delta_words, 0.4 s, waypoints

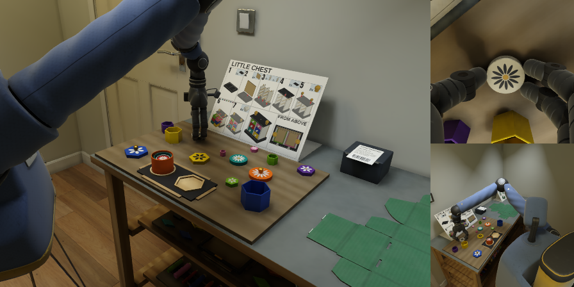R -58 508 1189, -1 100 1, 20 1 -98, 42, tips 0 -30 177, 15 34 178, -15 34 178. Base. Camera 545, 1 42 91, 100 -2 0

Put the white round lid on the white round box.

R left 11 up 35 near 24 cw 7 close 15t500503499i500497500m500498500 B500500500
